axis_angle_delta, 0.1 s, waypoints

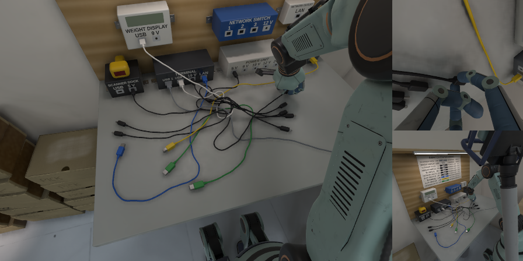R 465 -263 876, 18 -45 -88, 34 -81 48, 18, tips 0 28 102, 11 2 144, -12 1 145. Base. Head -15 56. Camera 56 192 1371, 54 -14 -83, -26 -97 0

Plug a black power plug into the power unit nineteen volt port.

position: 0.4 0.2 1.4; rotation: -0.68 -0.61 -0.42 0.2; gripper: 0.4; thumb: 0.0 0.0 0.1; index: -1.8 -0.3 -0.9; middle: 1.8 -0.4 -0.9
base: -0.1 0.0 0.0
head: 0.2 -0.1
